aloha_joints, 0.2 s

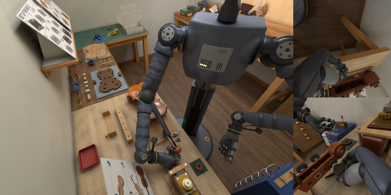R joints 37 11 -46 42 93 -87 -50, 414 -38 814, -75 19 -64, 24 97 1, 11, tips 15 29 124, 16 66 125, 6 43 75, -9 40 66, -21 39 60. L joints 39 53 -116 123 -36 -78 -65, 359 219 877, 100 -4 0, 0 0 100, 0, tips 15 -42 124, 23 -50 126, 6 -50 125, -10 -42 60, -22 -40 55. Torso joints 808. Base. Camera 735 -12 1610, -59 -34 -73, -44 90 -6
[0.672, 0.934, -2.030, 2.153, -0.628, -1.367, -1.142, 0.00, 0.015, -0.042, 0.124, 0.023, -0.050, 0.126, 0.006, -0.050, 0.125, -0.010, -0.042, 0.060, -0.022, -0.040, 0.055, 0.644, 0.184, -0.799, 0.741, 1.629, -1.526, -0.880, 0.12, 0.015, 0.029, 0.124, 0.016, 0.066, 0.125, 0.006, 0.043, 0.075, -0.009, 0.040, 0.066, -0.021, 0.039, 0.060, 0.808, 0.000, 0.000, 0.000]

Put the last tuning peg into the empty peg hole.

[0.673, 0.934, -2.030, 2.153, -0.626, -1.366, -1.142, 0.00, 0.016, -0.044, 0.123, 0.024, -0.049, 0.125, 0.006, -0.049, 0.124, -0.010, -0.042, 0.059, -0.021, -0.040, 0.054, 0.651, 0.171, -0.802, 0.708, 1.631, -1.538, -0.888, 0.07, 0.015, 0.032, 0.124, 0.016, 0.062, 0.125, 0.006, 0.043, 0.075, -0.010, 0.040, 0.066, -0.022, 0.040, 0.060, 0.807, 0.000, 0.000, 0.000]
